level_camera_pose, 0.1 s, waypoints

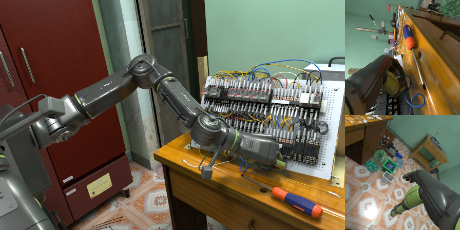R -173 259 174, 0 100 0, 72 0 -70, 96, tips 15 -12 123, 21 106 124, 4 106 125, -13 107 122, -28 104 102. L 231 402 538, 56 72 42, -73 18 66, 0, tips 17 -38 106, 20 -52 108, 7 -45 62, -10 -43 56, -22 -42 51. Camera 425, -5 38 92, 99 12 0
R457565293500600500572500430096t500500500i500500500m500500500r500500500l500500500 L558600385556572542427518566000t500500500i500500500m500500500r500500500l500500500

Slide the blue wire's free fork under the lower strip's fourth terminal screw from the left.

L558601384555572542427518566000t500493496i500508495r500501500
